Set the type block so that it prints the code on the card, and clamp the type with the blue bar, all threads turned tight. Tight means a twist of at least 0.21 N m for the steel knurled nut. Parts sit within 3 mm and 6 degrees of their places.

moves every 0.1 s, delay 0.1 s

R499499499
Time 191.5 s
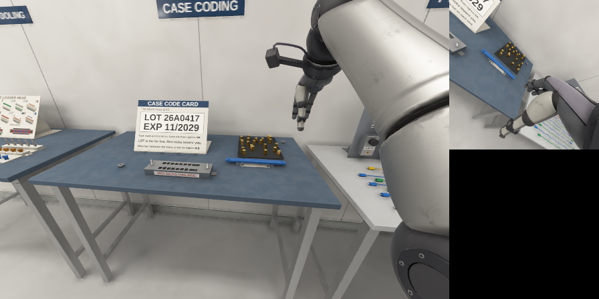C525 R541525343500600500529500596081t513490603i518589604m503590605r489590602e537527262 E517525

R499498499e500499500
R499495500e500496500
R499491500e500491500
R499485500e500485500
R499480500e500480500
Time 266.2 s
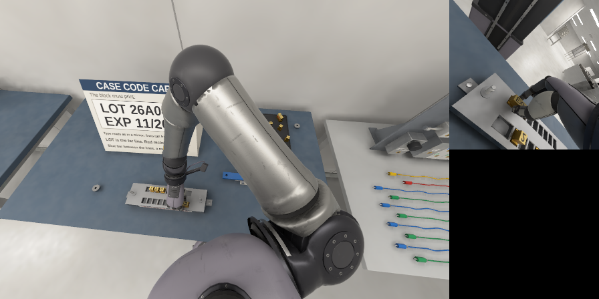C560 R461648282500600500487500401006t512526605i513552606m505538553r492536547e490537299 E475559

Rt501497500i500505499m500498504r500499504
Ri500503499m500499506r500499504
Rm500500505r500499505
Ri500499500m500500504r500499504
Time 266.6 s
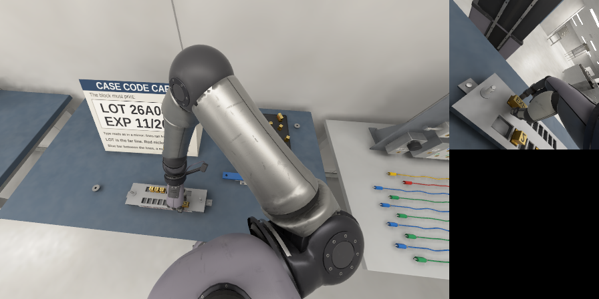C560 R461648282500600500487500401011t513522605i513557605m505536558r492534551e490537299 E475559

Ri500499500m500500504r500499504
R500499500m500500502
R500493500m500500502
R500484500
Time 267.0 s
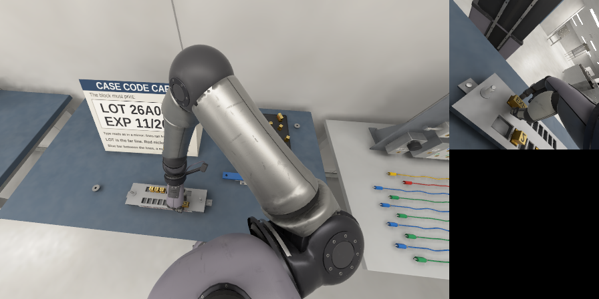C560 R461648282500600500487500401011t513522605i513556605m505536562r492533555e490536299 E475559

R508479505500502500500
R521480514500504500500m500501500
R535484526500506500500e524482505
R546489535500508500500e523485505
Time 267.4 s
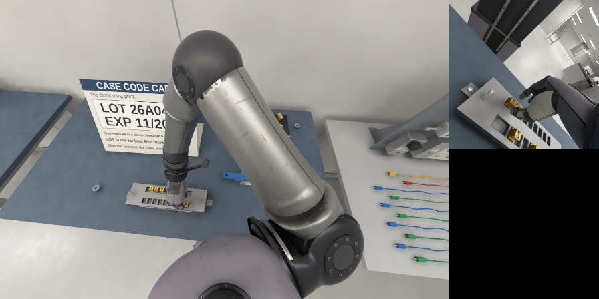C560 R466641285500600500484500401011t513522605i513556605m506536562r492533555e496530299 E475559

R551492539500509500500e521488505
R553495540500510500500e518493505
R553496540500510499500e514497506
R553497541500510499500e514501509
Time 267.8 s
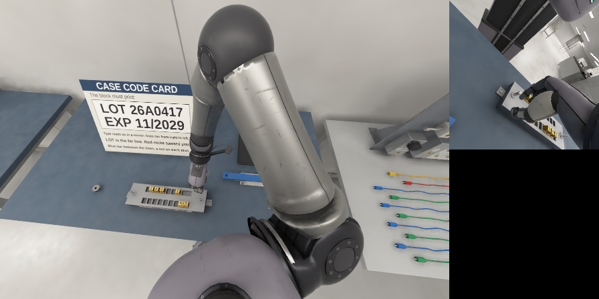C560 R483639299499600500473499404012t513522605i513556605m506537562r492533555e503527301 E475559

R553498541500510499500
R554499541500510499500e518507515
R554500541501510499500e518511516
R553500541501510499500
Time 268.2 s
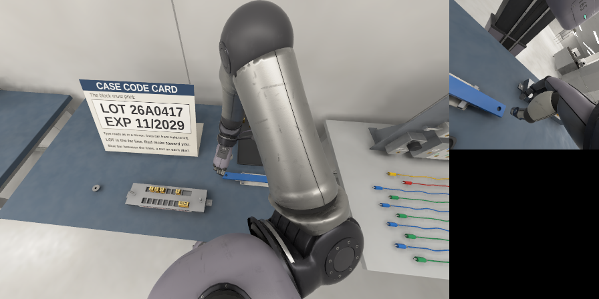C560 R503638314500600499461499408012t513522605i513556605m506537562r492533555e510529306 E475559

R553501540501510499500
R554502540500510499500e521520520
R554503540500510500500e522523520
R553503541500510500500e526525520
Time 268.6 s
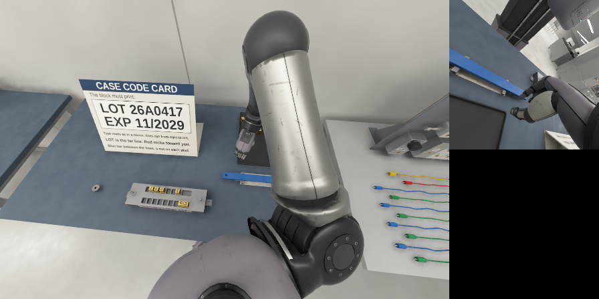C560 R522639329500600499450499413012t513522605i513556605m506537562r492533555e518535313 E475559

R552504540501509499500e532527519
R552506539501509499500e535529517
R548507535501509499500e535531514
R542508531501508499500
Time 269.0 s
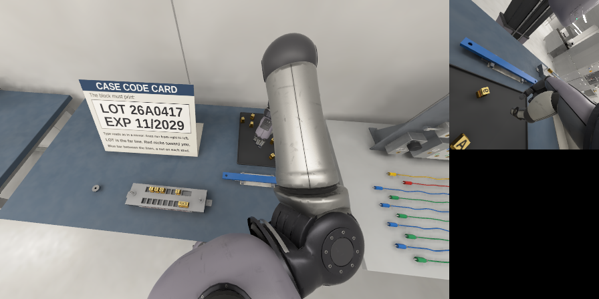C560 R540641343500600500440500420012t513522605i513556605m506537562r492533555e530546319 E475559

R533509525500506499500
R524511518500505500500
R515511511
R507509505
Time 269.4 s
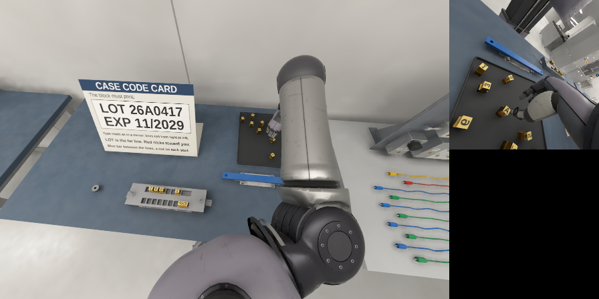C560 R552644352500600499434499425012t513522605i513556605m506537562r492533555e537556322 E475559

R502506501
hold
hold
hold
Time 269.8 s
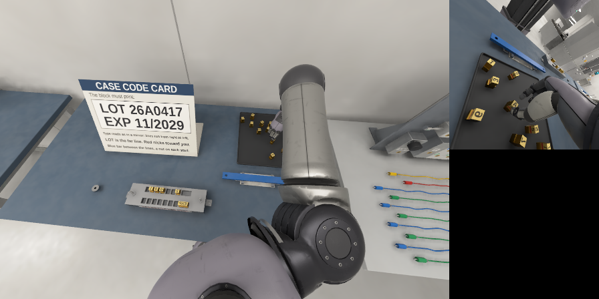C560 R553647353500600499434500425012t513522605i513556605m506537562r492533555e538558322 E475559

hold
hold
R498498499
hold
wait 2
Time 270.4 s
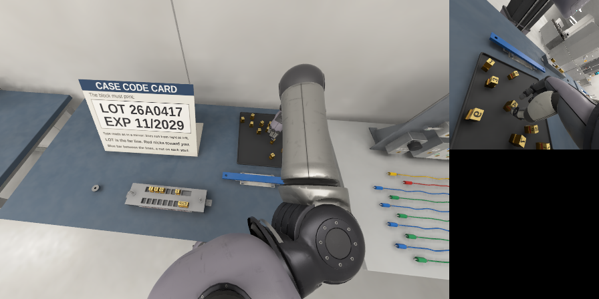C560 R553646353500600500434500425012t513522605i513556605m506537562r492533555e538558322 E475559

R498503498501500500500
R496508497
R496510497
R498510498
R499508499
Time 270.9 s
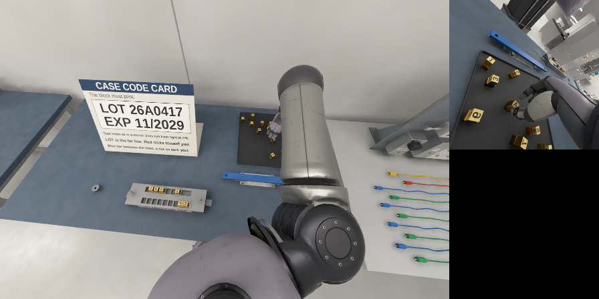C560 R552649352500600500434500425012t513522605i513556605m506537562r492533555e538559322 E475559

R500506499
R500503499e510500499
Re518495497
Re523494496
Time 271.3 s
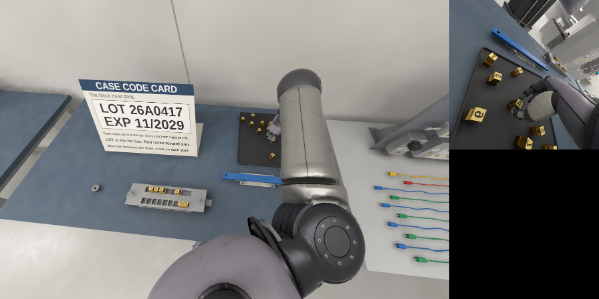C560 R552652352500600500434500425012t513522605i513556605m506537562r492533555e540560322 E475559

Rt499507499i500495500e522496496
R499500500
Rt500506500e510500498
R499501499t500504500i500495500
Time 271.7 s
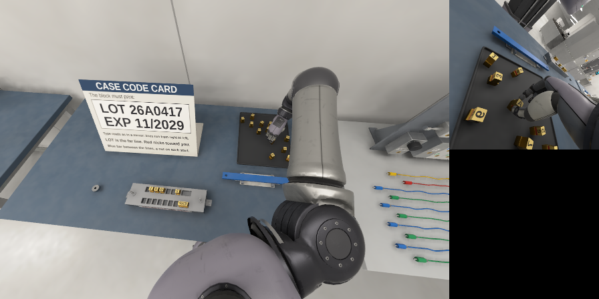C560 R552652353500600500434500425004t512528604i513552605m506537562r492533555e546559321 E475559

Rt500499500i500495500
Rt500503499i500497499
R499496499t501508498i501495498m500500498r500501498
R499489499t501509497m500500497r500500497
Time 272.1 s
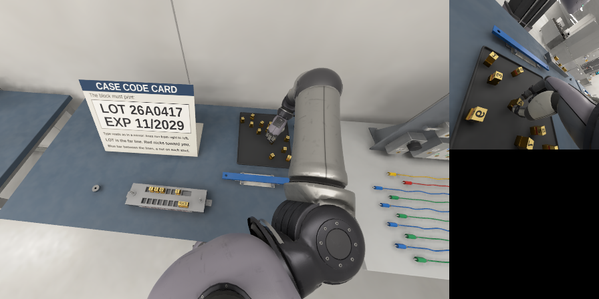C560 R552652353500600500434500425004t512527605i513550606m506537562r492533555e547559321 E475559

R497480498500502499500t501509497i501494498
R490473494500507499500t501507498m500500497r500500498
R479471488500514500500i501493498r500500498
R465475480500523500500m500500497r500500498e498456485
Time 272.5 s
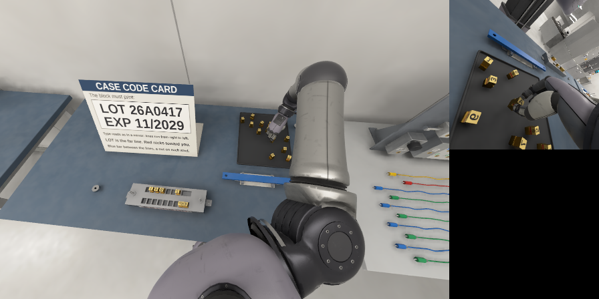C560 R549644351501600500428501430002t513529604i513551605m506537558r492534552e545550319 E475559

R453481473500531500500
R444486469500536500500m500500497r500501498
R441489467500538500500
R440491467500539501500e501465477
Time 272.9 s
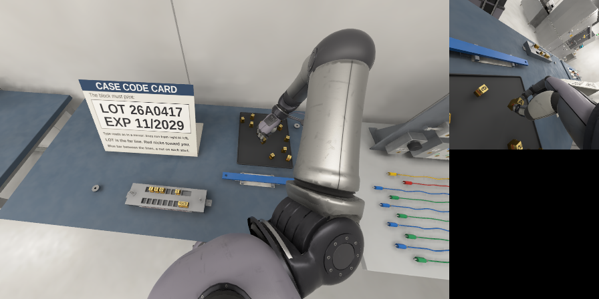C560 R533639343501600501409501459002t513529604i513550605m506537556r492534550e543534312 E475559

R440492467500540501500e510471477
R441493467500540501500e524480478
R446495468500537500500e544497482
R458496474499528500500e558515487
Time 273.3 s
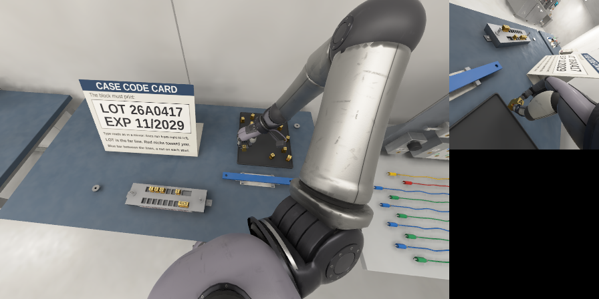C560 R512637332500600501400500508002t513529604i513550605m506537555r492535549e551526305 E475559

R470498479498519500500
R478498485498514500500
R480498487499512500500
R482497489500512499500
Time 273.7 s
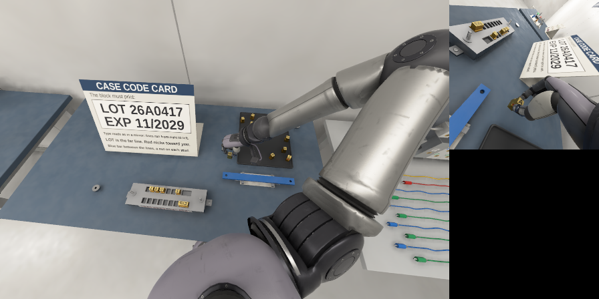C560 R501637325500600499405501532002t513529604i513550605m506537555r492535549e576544301 E475559

R481497490501514499500
R473498487501519499500
R463498482501526500500
R453498477501532500500
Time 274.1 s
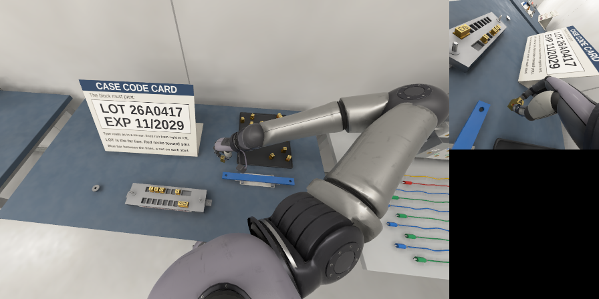C560 R492636319502600499415503553002t513529604i513550605m506537555r492535549e576556305 E475559

R444497473501536501500e417496550
R439497469501538502500e394499545
R437498467501540502500
R438499466501540502500
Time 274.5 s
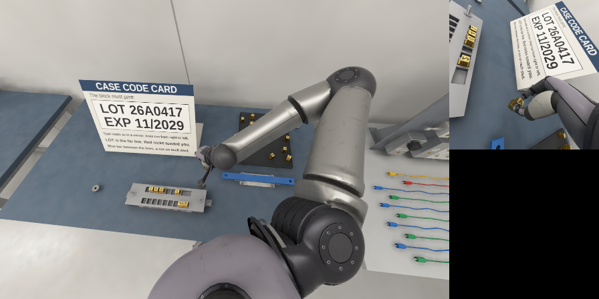C560 R475636311502600499442502581002t513529604i513550605m506537555r492535549e543556321 E475559

R441500466501539502500
R446501467501536501500
R452502471500532500500
R461503476500526500500e442522481
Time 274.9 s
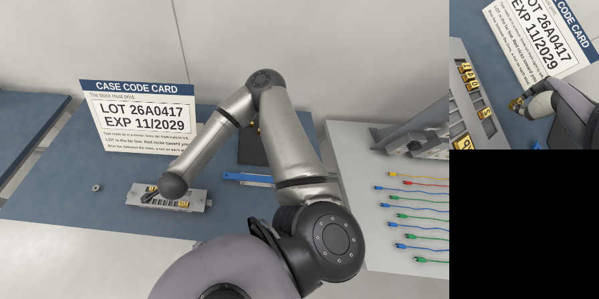C560 R454636300500600499485501599002t513529604i513550605m506537555r492535549e509563319 E475559

R471505482500520500500e460520484
R481507488500513500500
R490507494
R496507498
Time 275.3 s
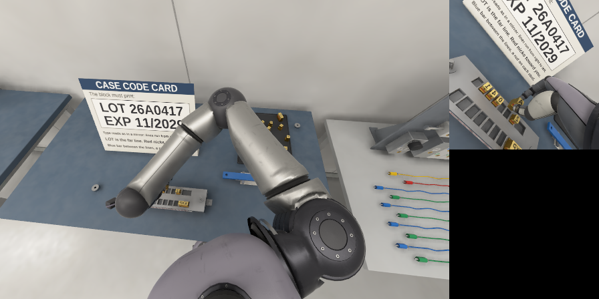C560 R445637294500600499509501600002t513529604i513550605m506537555r492535549e497568315 E475559

R500506499
R500504499
R500502499
hold
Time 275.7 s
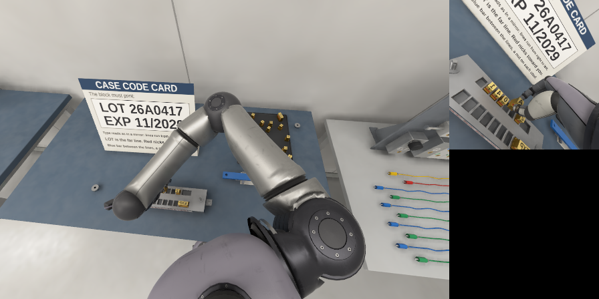C560 R444639294500600499510501600002t513529604i513550605m506537555r492535549e497568314 E475559

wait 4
R501500500
hold
hold
hold
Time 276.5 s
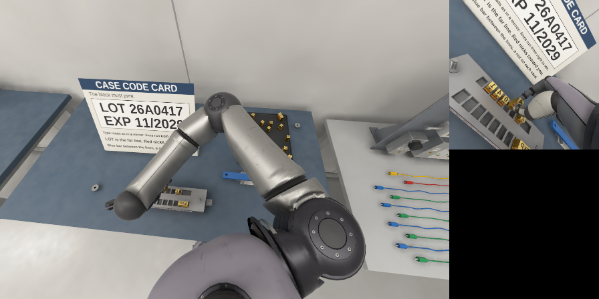C560 R444639294500600499509501600002t513529604i513550605m506537555r492535549e497569314 E475559

R502500499503501500500
R503502498505502501500
R503504498505502501500
R501506499
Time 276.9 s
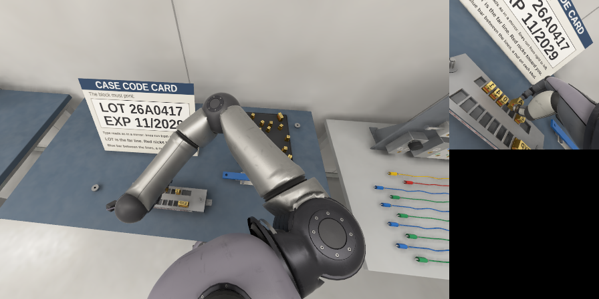C560 R445640294499600504511496599002t513529604i513550605m506537555r492535549e496569314 E475559

R500506500
R500507500
R500507499
R500507499
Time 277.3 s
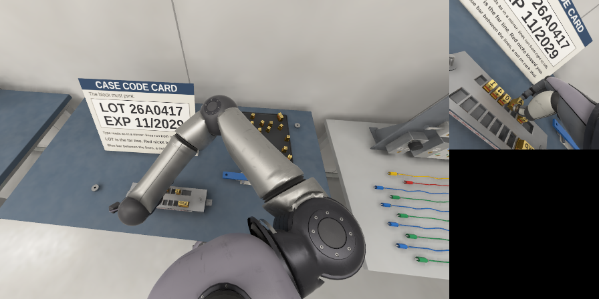C560 R445643294499600504511496599002t513529604i513550605m506537555r492535549e495570313 E475559

R500507499
R500508499
R500509499
R500508499
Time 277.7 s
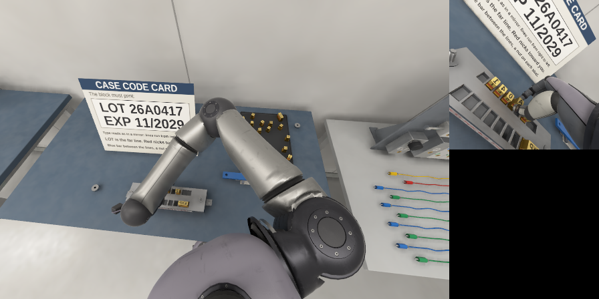C560 R445646294499600504511496599002t513529604i513550605m506537555r492535549e494572313 E475559

R500505500
R500502500
hold
hold
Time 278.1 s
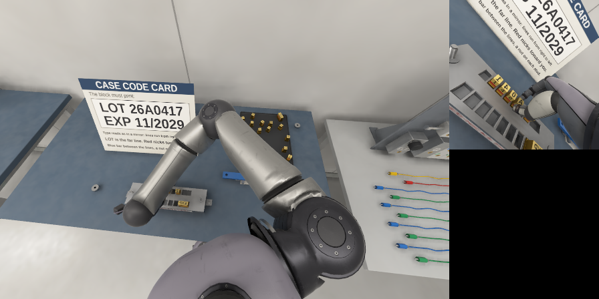C560 R445647294499600504511496599002t513529604i513550605m506537555r492535549e494572313 E475559

Rt501505499i501495498
Rt500502500i500498500
Rt500499500i500501500
R500499499t500498500i500502500
Rt500497500i500503500
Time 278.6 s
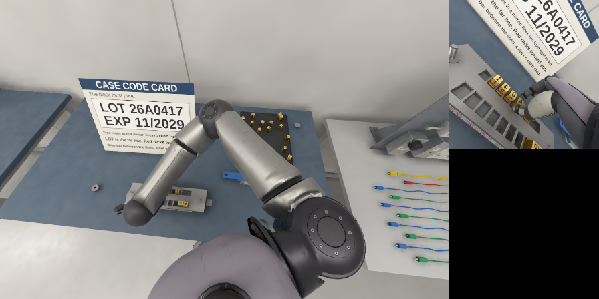C560 R445647294499600504511496599005t513527605i513552606m506537555r492535549e494572313 E475559

Rt500496500i499504500
Rm500500501r500500501
Rm500499504r500499503
Ri500501500r500499505
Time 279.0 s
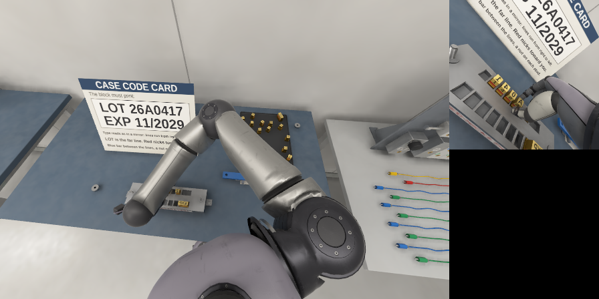C560 R445647294499600504511496599010t512524605i512555606m506537556r492534550e494572313 E475559

Rt500499500m500500504
Rm499501503r500500503
R500499500m499501503
R500497500r500500501
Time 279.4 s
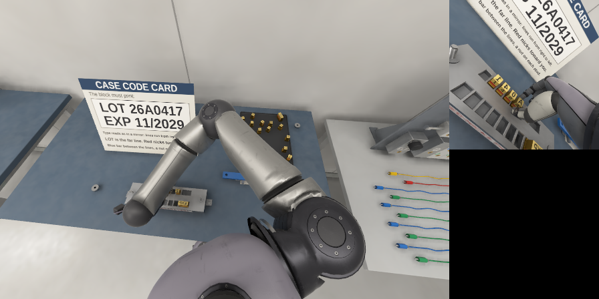C560 R445647294499600504511496599011t512523605i513556606m505537560r492534555e494572313 E475559

R500489500m500500502
R502482501e507493505
R514479509500496500500
R528482519500492500500
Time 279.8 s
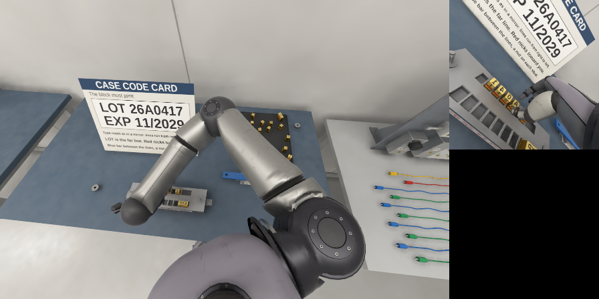C560 R447642295499600504510496599011t512523605i513556606m505537562r492534555e497569314 E475559

R541486530500489500500
R550490535499487499500e565477521
R554493538499486499500e575478517
R556495538499485499500e583480510
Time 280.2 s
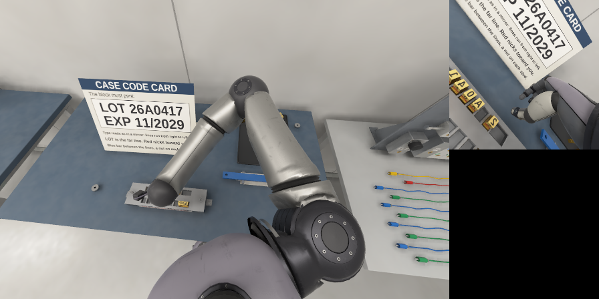C560 R462638307499600503495497600011t512523605i513556606m505537562r492534555e518561322 E475559

R556496538500485500500e588482501
R555497538500484500500e592485491
R555498538500485500500e593491480
R555499538499485499500e593499469
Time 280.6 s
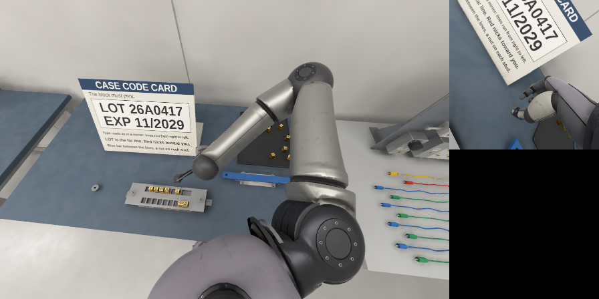C560 R485637323498600502474497596011t512523605i513556606m505537562r492534555e550555320 E475559

R555499538499485499500e588506459
R555499538500485499500
R555500538500485499500
R555501538500485499500
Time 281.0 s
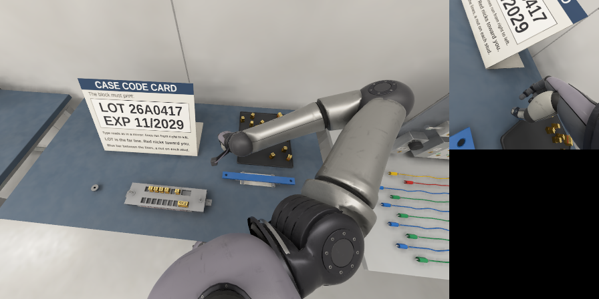C560 R505637337499600501456499590011t512523605i513556606m505537562r492534555e579559304 E475559

R554502539500484500500
R553503539500484500500e536560448
R552504538500484500500e521552460
R553505538500484499500
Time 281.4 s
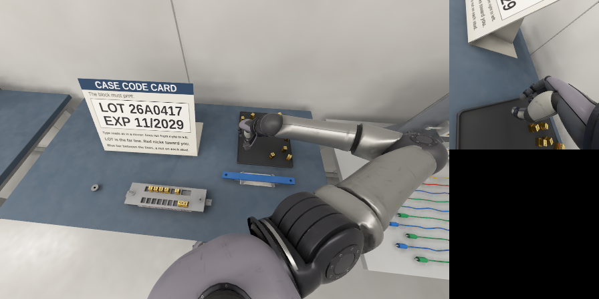C560 R521638349499600500442499582011t512523605i513556606m505537562r492534555e593577286 E475559

R553505538500484499500
R552506537500484499500
R547507534501486500500
R540508529501488500500
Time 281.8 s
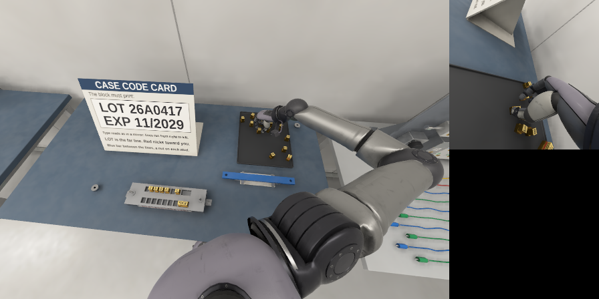C560 R542641363499600500427499568011t512523605i513556606m505537562r492534555e593577285 E475559

R531509523501491499500
R522509517501494499500
R512509510
R504508504
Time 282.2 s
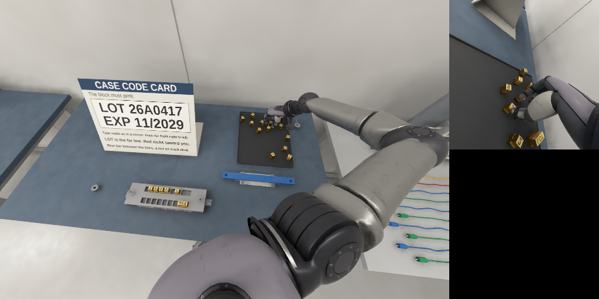C560 R549644369499600500422499563011t512523605i513556606m505537562r492534555e590568292 E475559

hold
hold
hold
hold
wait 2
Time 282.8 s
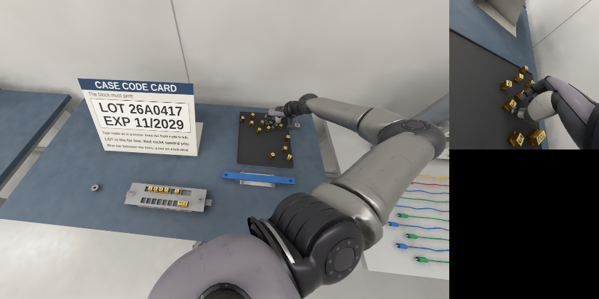C560 R549646369499600500422499563011t512523605i513556606m505537562r492534555e589568294 E475559

R499499498
hold
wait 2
R497503499500499499500
R496507498
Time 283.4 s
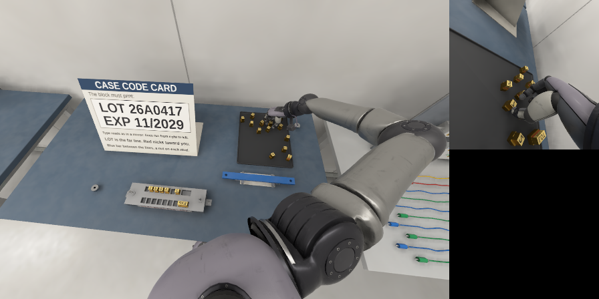C560 R549646369499600500422499563011t512523605i513556606m505537562r492534555e589568294 E475559

R497510498
R498511499
R499509499
R499507499t500505500i500495500
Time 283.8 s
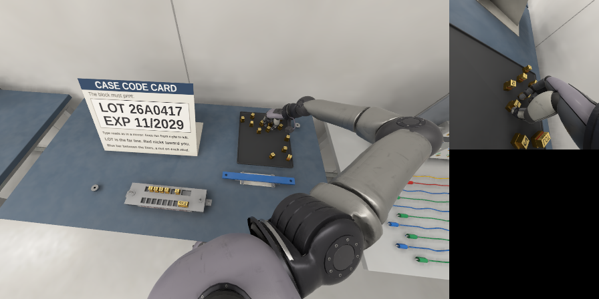C560 R549650369500600500421500562011t512523605i513556606m505537562r492534555e587567296 E475559

R500504499t500506500i500494500
R500502499i500493500
Rt500505500i501493500
R499500499t500501499i500496499
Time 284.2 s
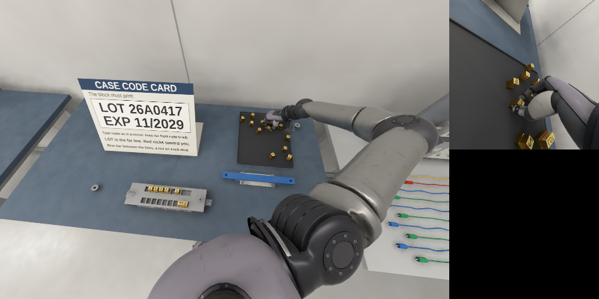C560 R549651369500600500422500562004t512527605i513550606m505537562r492534555e587567296 E475559

Rt501506498i501494498m500500499r500500499
R499498499t501508497i501493497m500500497r500500497
R499491499t501509498i501493498
R498483499500499500500m500500497
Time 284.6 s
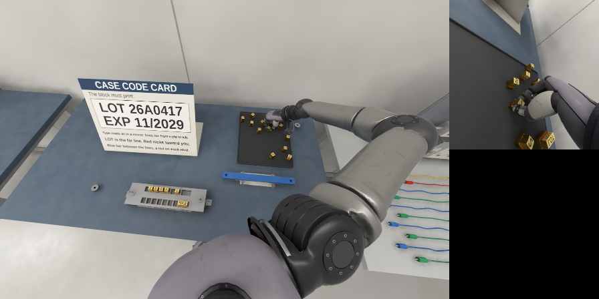C560 R549650368500600500422500562003t513528604i513549606m505537560r492534553e587567296 E475559

R491475495500496500500t500507498i501492498m500500497r500500498
R482472489500492500500r500500498
R467475480500484500500
R455481473500478500500t501507498m500500497r500501498
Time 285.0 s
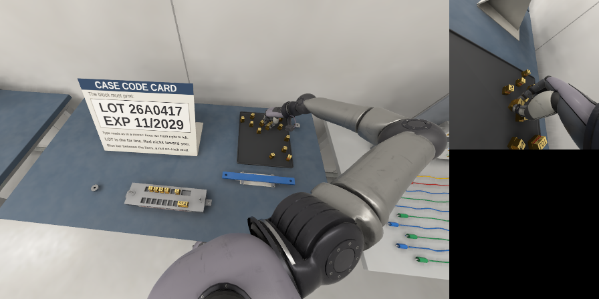C560 R545643366500600500418500557003t512528605i513549606m505537557r492534551e590568292 E475559

R447486468500474499500
R444489467500473500500
R443491466499472500500
R443493465499472500500
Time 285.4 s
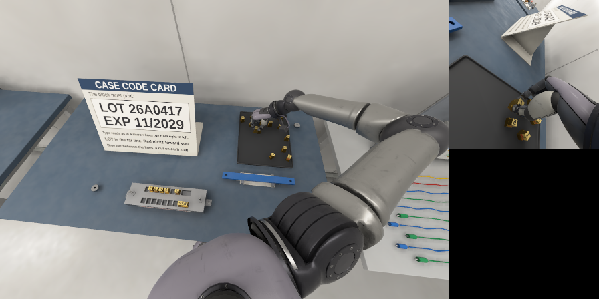C560 R524638354501600500403500525003t512528605i513549606m505537555r492535549e586562297 E475559

R442494465499472500500
R442495465500472501500
R442495466500472501500
R442495466500472501500
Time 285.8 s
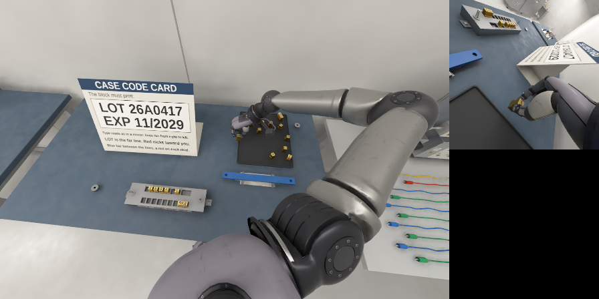C560 R507636344501600500400501494003t512528605i513549606m505537555r492535549e576556306 E475559

R442496466500472500500
R442497465500472500500
R442497465500472500500
R442497465500472501500
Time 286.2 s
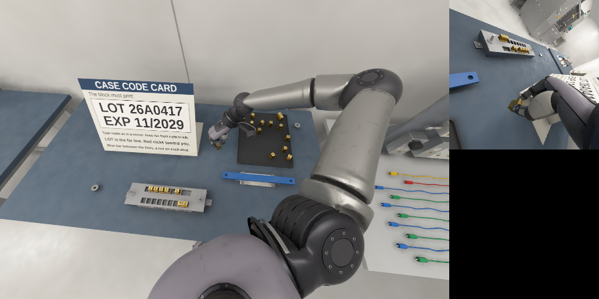C560 R486635332501600501408501461003t512528605i513549606m505537555r492535549e560553315 E475559

R443497466499472501500
R443498466499472501500
R443498466500472500500
R442499465500472500500
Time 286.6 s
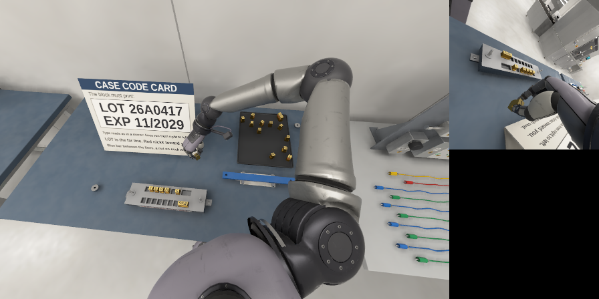C560 R466634320500600500427500431003t512528605i513549606m505537555r492535549e539554321 E475559

R442499465500472500500
R443500465500472501500
R444500466500473501500
R446501467500474501500e436520486
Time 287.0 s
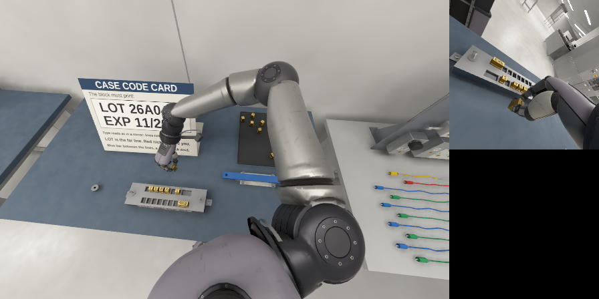C560 R443635307500600500459500409003t512528605i513549606m505537555r492535549e515558321 E475559

R451502470500476501500e441521482
R458503473500479500500e448520479
R467504479501484500500
R476506484501488500500
